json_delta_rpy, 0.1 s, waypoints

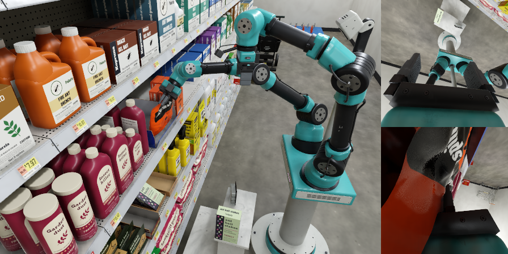R 820 157 634, 44 63 -63, -88 17 -44, 3. L 455 273 835, 0 0 -100, 13 -99 0, 94. Camera 492 1219 1212, 15 -83 -54, -99 -17 -1

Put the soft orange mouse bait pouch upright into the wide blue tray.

{"right": {"position": {"x": 8.5, "y": -1.7, "z": -15.9}, "rotation": {"roll": -0.3, "pitch": -2.3, "yaw": 0.6}, "grip": 0.00}, "left": {"position": {"x": -0.1, "y": 0.0, "z": 0.0}}}
